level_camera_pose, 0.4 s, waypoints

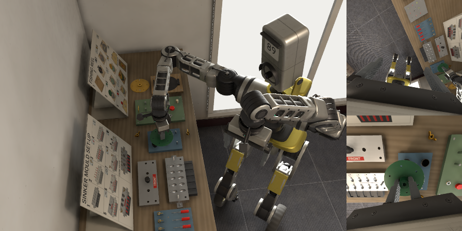R -93 1236 956, 0 100 0, -32 0 95, 23. L 189 862 593, 0 100 0, -83 0 56, 110. Base. Camera 2166, -2 76 65, 100 3 0
R477809489500600500468500595023 L547716398500600500417500556110 B500500500

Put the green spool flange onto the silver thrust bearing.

R477809489500600500468500595000 B484501466
